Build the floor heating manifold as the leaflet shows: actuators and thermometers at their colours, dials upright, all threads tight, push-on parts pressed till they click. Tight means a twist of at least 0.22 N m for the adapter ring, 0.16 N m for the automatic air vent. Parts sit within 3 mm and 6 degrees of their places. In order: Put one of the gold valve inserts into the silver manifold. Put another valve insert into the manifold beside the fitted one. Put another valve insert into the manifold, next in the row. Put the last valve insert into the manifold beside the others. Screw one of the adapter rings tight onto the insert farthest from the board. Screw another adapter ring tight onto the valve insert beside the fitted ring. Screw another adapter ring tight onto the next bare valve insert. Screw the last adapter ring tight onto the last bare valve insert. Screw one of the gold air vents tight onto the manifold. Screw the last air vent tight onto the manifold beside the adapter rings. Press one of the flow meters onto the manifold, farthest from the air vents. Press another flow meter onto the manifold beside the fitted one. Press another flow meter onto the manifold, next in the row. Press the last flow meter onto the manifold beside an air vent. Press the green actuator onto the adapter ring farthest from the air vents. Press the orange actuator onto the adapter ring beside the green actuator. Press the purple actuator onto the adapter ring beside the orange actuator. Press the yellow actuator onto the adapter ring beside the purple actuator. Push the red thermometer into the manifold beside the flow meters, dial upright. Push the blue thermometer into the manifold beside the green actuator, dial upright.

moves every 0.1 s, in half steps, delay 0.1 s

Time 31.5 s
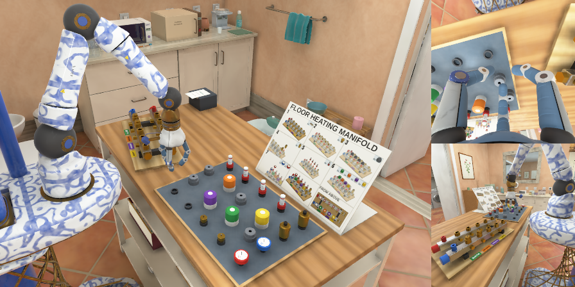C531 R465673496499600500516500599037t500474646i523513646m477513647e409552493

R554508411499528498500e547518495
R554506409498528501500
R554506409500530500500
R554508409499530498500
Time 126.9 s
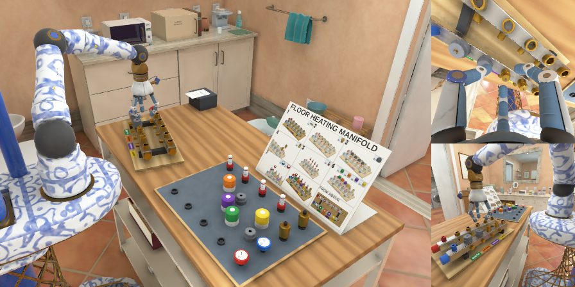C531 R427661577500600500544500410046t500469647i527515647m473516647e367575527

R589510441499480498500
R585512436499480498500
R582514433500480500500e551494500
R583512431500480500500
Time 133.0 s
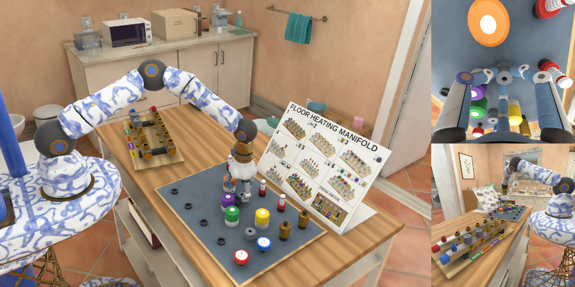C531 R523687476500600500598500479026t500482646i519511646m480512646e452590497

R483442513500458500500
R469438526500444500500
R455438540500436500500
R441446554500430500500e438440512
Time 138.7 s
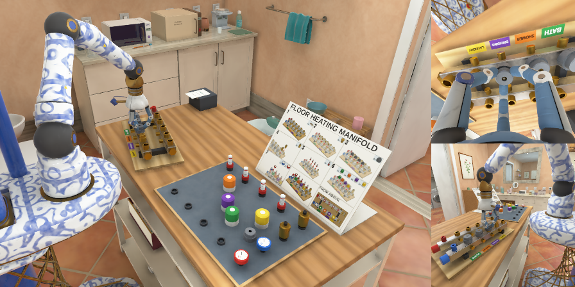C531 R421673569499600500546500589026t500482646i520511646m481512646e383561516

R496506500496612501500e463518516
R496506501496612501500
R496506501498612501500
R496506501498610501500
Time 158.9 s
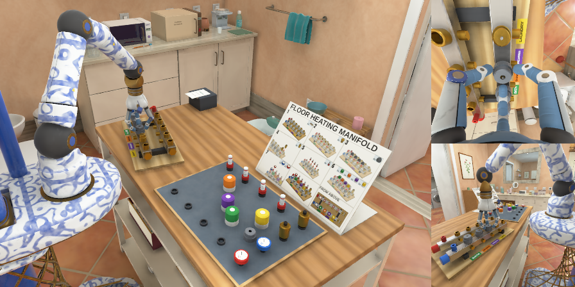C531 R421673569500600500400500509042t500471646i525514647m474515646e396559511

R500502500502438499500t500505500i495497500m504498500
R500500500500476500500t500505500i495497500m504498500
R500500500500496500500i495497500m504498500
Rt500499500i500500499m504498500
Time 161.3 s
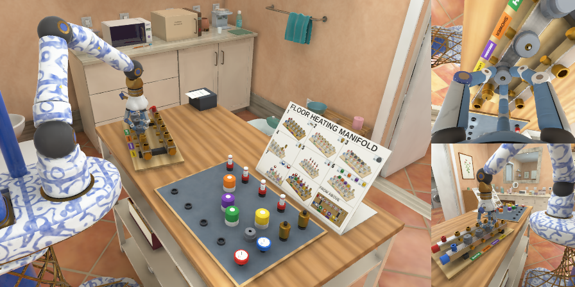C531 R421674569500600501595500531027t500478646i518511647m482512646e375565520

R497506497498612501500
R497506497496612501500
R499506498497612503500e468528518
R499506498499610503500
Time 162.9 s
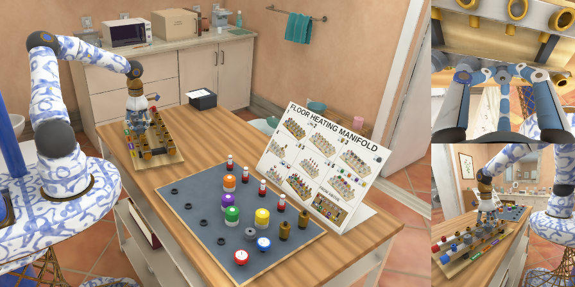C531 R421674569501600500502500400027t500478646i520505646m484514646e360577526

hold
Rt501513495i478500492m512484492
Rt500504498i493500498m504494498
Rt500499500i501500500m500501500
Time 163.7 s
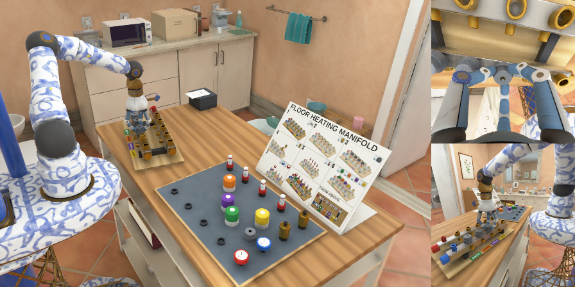C531 R421674569501600501501501400030t500476647i522505646m482515646e359578526

Rt500493500i506508501m494501501
Rt500493500i505509501
R500500500t500498500i501505500m497500500
Rt500501500i499502500
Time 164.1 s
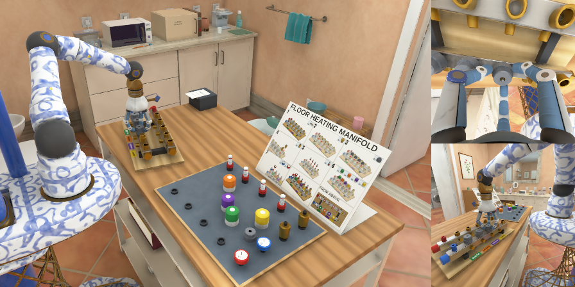C531 R421674569500600501501501400044t500469647i527513647m476516647e360578526

Rm499499500
hold
Ri499500500
hold
R500496500
R503474497500496500500
R507452491500490500500t500498500i501501500m498501500
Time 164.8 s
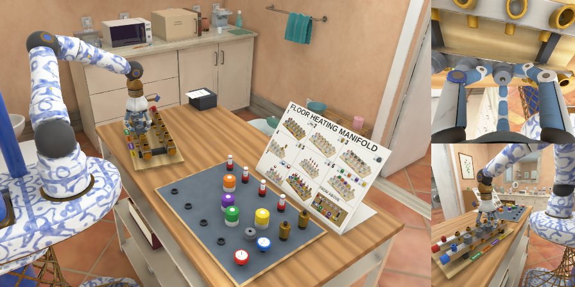C531 R421674569500600501501501400044t500470647i526515647m475515647e360578526

R519446476500480500500
R532452460500472500500t500499500e516466475
R550464441500464500500
R562476426500460500500
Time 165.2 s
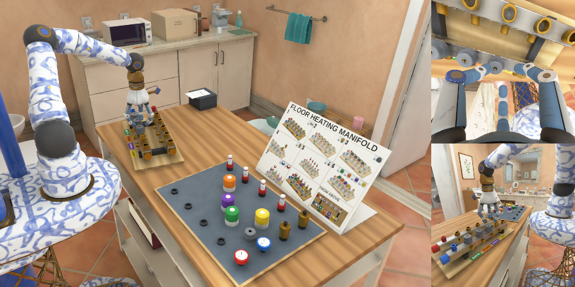C531 R424664564500600501514501401047t500468647i527515647m473516647e362571521

R569488417499456498500
R570498414499456498500
R570504414499456498500
R571508416499456498500e560478484
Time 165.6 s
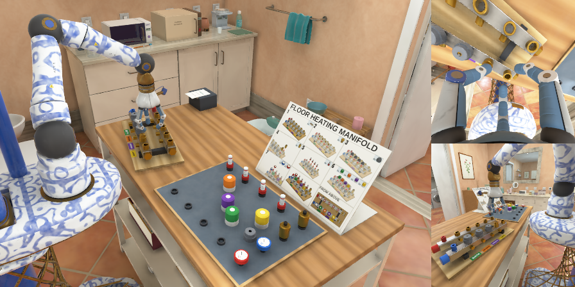C531 R438661547500600501544501410047t500469647i527516647m473516647e372562515

R571510416499456498500e561482486
R570510414499456498500e564486483
R570508414499456498500
R572508413499456498500
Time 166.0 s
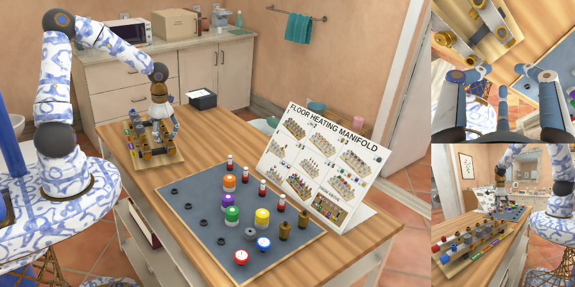C531 R453663528500600501571501429047t500469647i527516647m473516647e386557511

R570510414499456498500
R571508416499456498500
R571508416500456500500
R571508416499456498500
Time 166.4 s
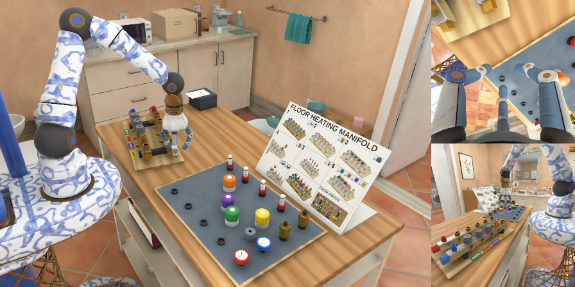C531 R467665509500600501590500455047t500469647i527516647m473516647e401556505

R570510414499456498500e568512481
R570510414501456497500e569516479
R571510416501456497500
R571508416499456498500
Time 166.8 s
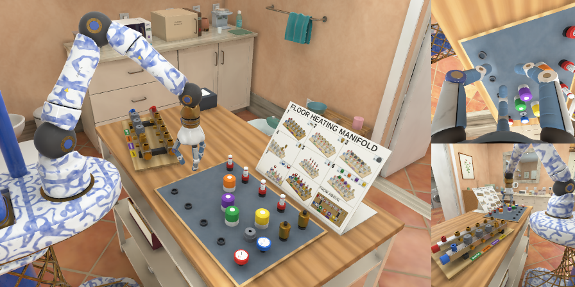C531 R482667491500600501599500487047t500469647i527516647m473516647e416558501

R570508414499456498500
R570510414501456497500
R570510414501456497500
R572508413499456496500
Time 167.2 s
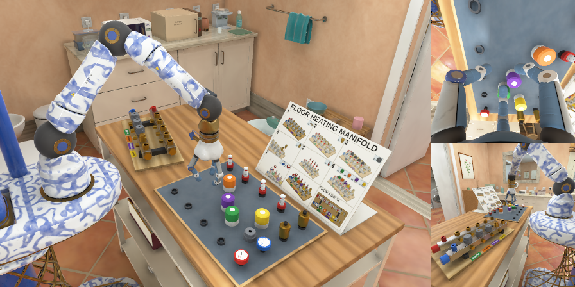C531 R497670472499600501598501519047t500469647i527516647m473516647e432563492

R570510414499456496500
R570510414501456497500e562542449
R570514414501456497500
R569520417501458497500
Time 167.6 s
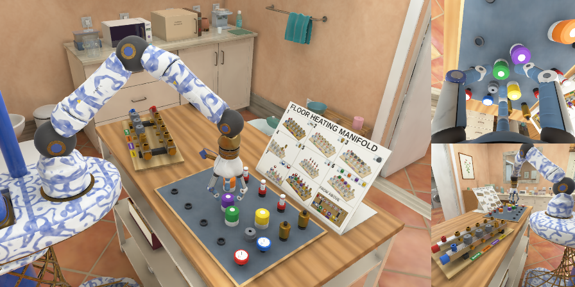C531 R510671456499600500589501546047t500469647i527516647m473516647e445571481

R562530426499464496500
R552538438499474496500
R534544460501486497500
R519542478501496497500
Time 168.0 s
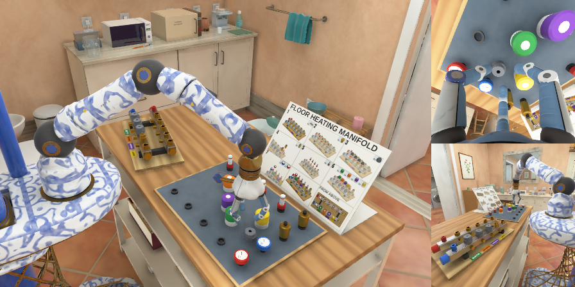C531 R524678437499600500570501571047t500469647i527516647m473516647e457583469

R508526493
R502510499
hold
hold
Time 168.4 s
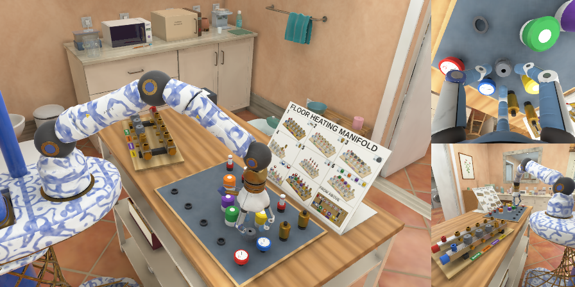C531 R527684434500600501569500572047t500469647i527516647m473516647e460588466

R499506503
R497516503
R499526503
R500528500
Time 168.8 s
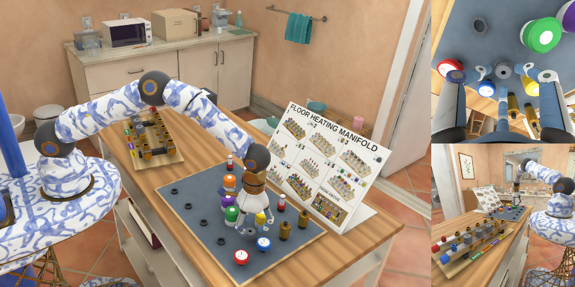C531 R526686435500600501569500572047t500469647i527516647m473516647e460588466

R500520500
hold
hold
Rt500503500i497498500m503499500
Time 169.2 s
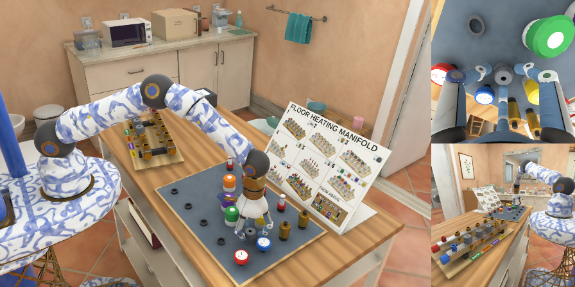C531 R526690435500600501569500572047t500469647i527516647m473516647e461590465

Rt500505500i495497500m504498500
Rt500505500m504497500
Rt500505500i495497500m504497500
Rt500505500i495497500m504497500
Rt500505500i495497500m505498500
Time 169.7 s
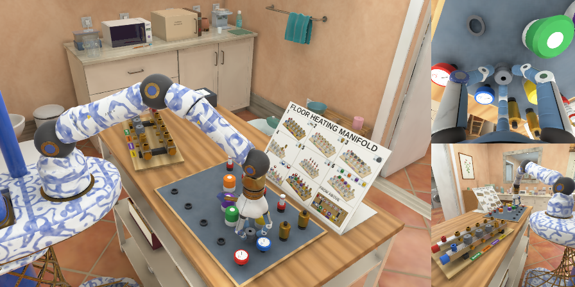C531 R527690435500600501569500572036t500474647i522513647m477513647e461590466

Rt500505500i495497500m505498500
Rt500505500i499500500m501500500
Rt500505497i492495496m508496496
Rt500511494i484491491m515491492
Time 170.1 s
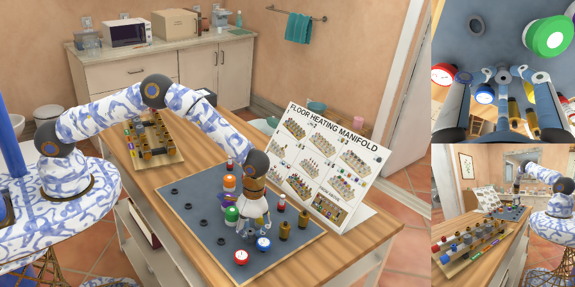C531 R526690435500600501569500572029t500479647i519511648m479512647e461590466

Rt500515492i478487487m522487488
Rm520488489
hold
Ri479489489
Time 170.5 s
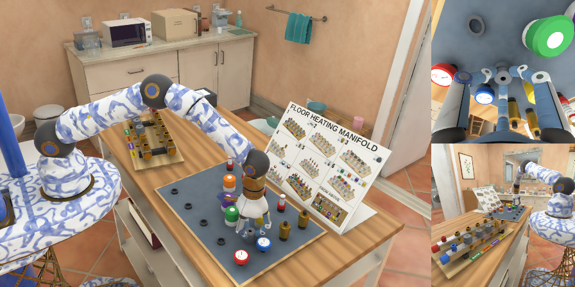C531 R527690435500600501569500572026t500480646i518510646m481511646e461590466

hold
R500496500
R498484501498498501500
R498468501498494501500
R494454507500484500500
R487444516500476500500e477460513
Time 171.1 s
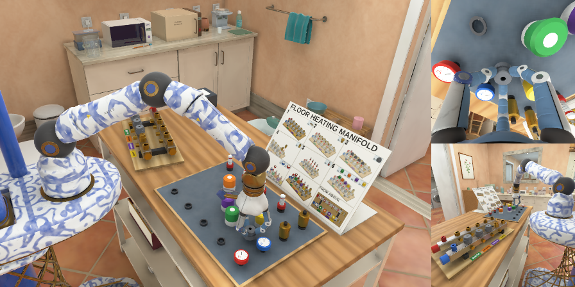C531 R526687435500600500568500574026t500480646i518510646m481511646e460588466

R473440529500468500500e468448523
R462440542500462500500
R452448554500458500500
R444458566500456500500
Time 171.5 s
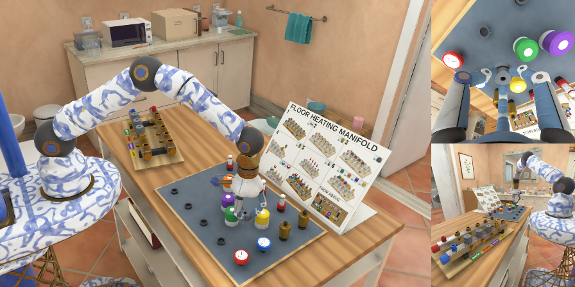C531 R521674441500600500549500587026t500480646i518510646m481511646e453577470

R436468575498456501500
R433474578499454503500
R431482579501452502500
R429488580501452502500
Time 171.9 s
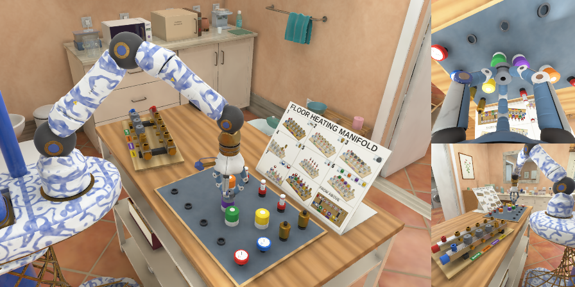C531 R509667456501600500519500598026t500480646i518510646m481511646e440564475

R429490580499454503500e441464520
R430492582498454501500i479490488e443470519
R429492580500452500500e445472512
R429490578501452502500
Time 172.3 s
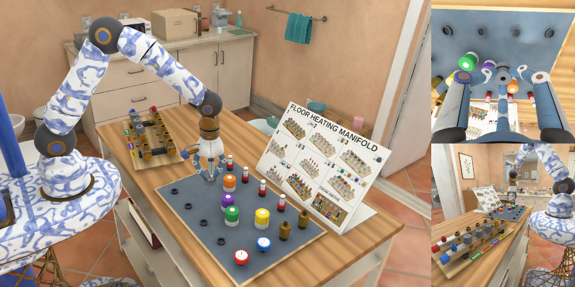C531 R494665473501600499484501599026t500480646i518510646m480511646e427556479

R431490579501454502500
R431492579501454502500
R431492579501454502500
R431492579501454502500
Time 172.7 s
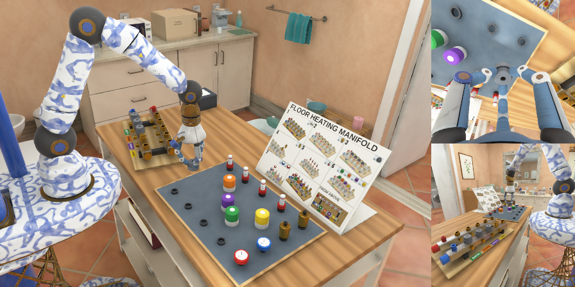C531 R480663490501600500451500587026t500480646i518510646m480511646e416550480

R429492580500454500500
R429492578500454500500
R431492577501454502500
R431492579501452502500
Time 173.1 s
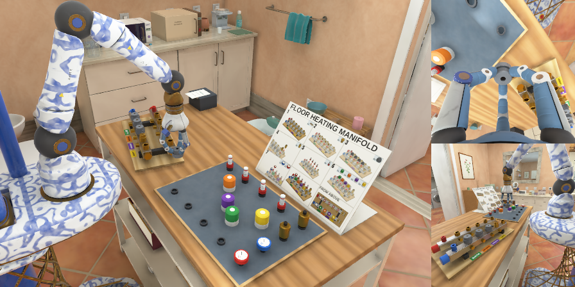C531 R465662507501600500425501566026t500480646i518510646m480511646e407547480

R431492579501454502500
R429492580501454502500
R431492577501454502500
R431492577501454502500
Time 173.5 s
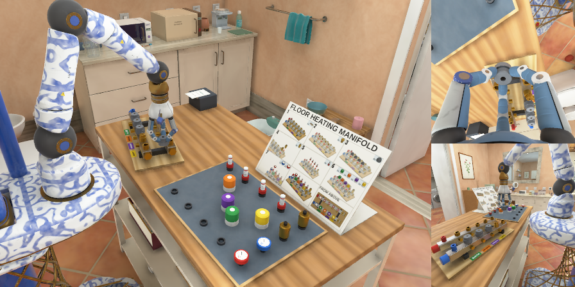C531 R451660525500600500407501536026t500480646i518510646m480511646e403547482

R431492579500454500500
R431494579500454500500
R436498573503462501500e488508532
R443506564503472501500
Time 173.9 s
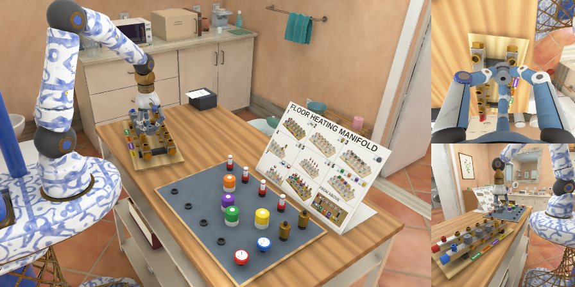C531 R436659542501600499400501502026t500480646i518510646m480511646e401548487

R456516548501484502500
R471522532
R487516516
hold
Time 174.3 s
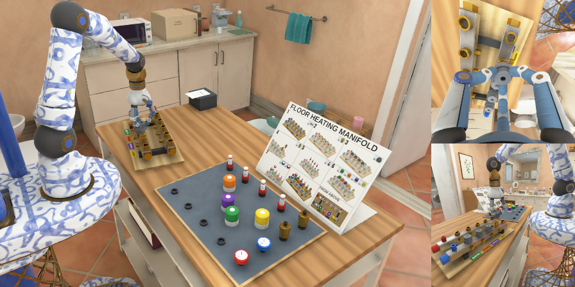C531 R427662553500600499401500488026t500480646i518510646m480511646e400550494

hold
hold
hold
R504510499
